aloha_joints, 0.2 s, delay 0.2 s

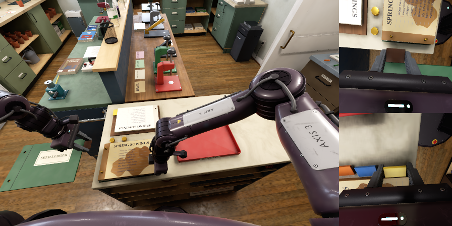R joints 91 1 -122 100 -48 -3 85, 338 79 19, -3 17 -99, -98 -21 0, 48. L joints 105 93 -118 110 -69 13 -151, 376 382 119, 7 -34 -94, -98 -20 0, 39. Torso joints 816. Base. Head 4 50. Camera 132 10 662, 63 5 -77, 7 -100 0
[1.839, 1.621, -2.055, 1.921, -1.196, 0.219, -2.631, 0.36, 1.592, 0.011, -2.135, 1.740, -0.838, -0.061, 1.485, 0.43, 0.816, 0.000, 0.000, 0.000, 0.074, 0.879]

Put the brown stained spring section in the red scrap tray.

[1.839, 1.616, -2.054, 1.919, -1.200, 0.217, -2.628, 0.23, 1.591, 0.015, -2.134, 1.732, -0.831, -0.054, 1.475, 0.37, 0.816, 0.000, 0.000, 0.000, 0.074, 0.880]
